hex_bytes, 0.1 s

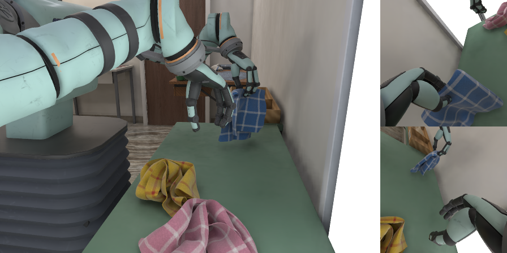R 30 143 493, 0 100 0, 84 0 54, 38, tips 12 14 105, 18 65 105, 3 65 106. L 143 141 774, 3 100 -2, -67 4 74, 1, tips 12 -35 102, 18 -48 104, 3 -49 104. Base. Camera 297, 0 29 96, 100 1 0

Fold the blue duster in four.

8008008008008008008688008008008008008008008008007997CD8028147F272CFFF800800800800800800800800800800800800
